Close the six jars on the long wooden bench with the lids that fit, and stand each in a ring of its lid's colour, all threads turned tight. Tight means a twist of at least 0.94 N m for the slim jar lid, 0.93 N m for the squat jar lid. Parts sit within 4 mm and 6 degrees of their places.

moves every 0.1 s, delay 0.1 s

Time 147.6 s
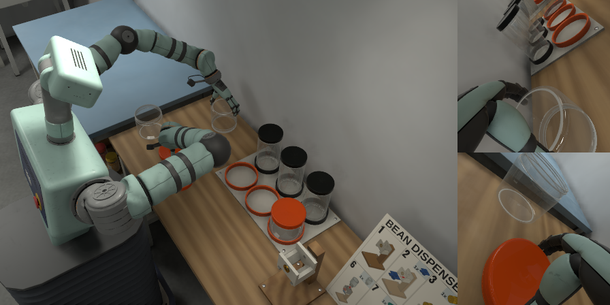C548 R447792516500600500495500600081t514478597i517592601m503590605e487711441 L493774553500600500416500555081t514512602i518407601m503408604e413696549

R499482498505494497500t499540508
R499481497513484493500m501479500
R501482494519478491500 Lt498463502i499527504m501521501
R505483491521476488500t498539508 L500501498499500499500
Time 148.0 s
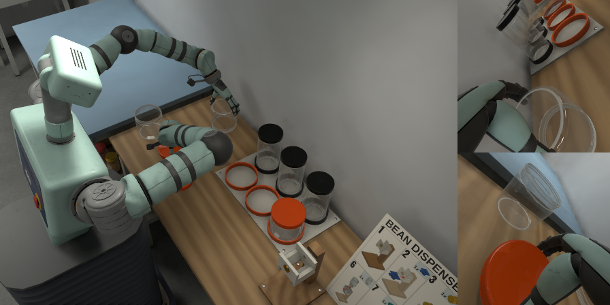C548 R447786516505599509484491598081t514478598i518591602m503589605e490708438 L493773553499600501416499555081t514513602i518406601m503407604e413696549

R508483490521476486500
R511481488521476484500
R513479486521477482500
R516477484521478480500
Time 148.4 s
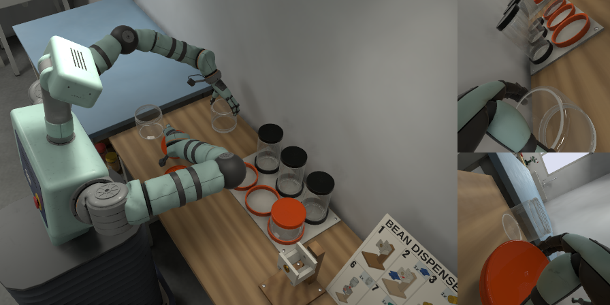C548 R451778513515589544446470579081t513478598i518591602m503589605e498714423 L493773553499600500416499555081t513513602i518407601m503407604e413696549

R518476483520478479500 L500498499t498464502
R520474483519479478500 L500493499
R521473482519480477500t498537508m501478501 L499487497497500499500
R521472482519481477500 L498480493492499499500
